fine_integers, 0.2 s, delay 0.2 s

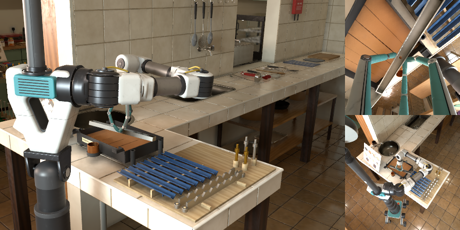R 416 -120 147, -10 8 -99, -96 24 11, 20, tips 0 -25 199, 4 11 195, -5 11 195. Base. Camera -1115 -669 743, 93 20 -31, 21 -98 2
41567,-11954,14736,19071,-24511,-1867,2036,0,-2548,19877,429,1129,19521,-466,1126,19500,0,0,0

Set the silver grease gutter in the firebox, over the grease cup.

39564,-1757,14595,16111,-26274,-2238,567,0,390,18954,-1186,-934,18519,1211,-794,18522,-9,8,-1
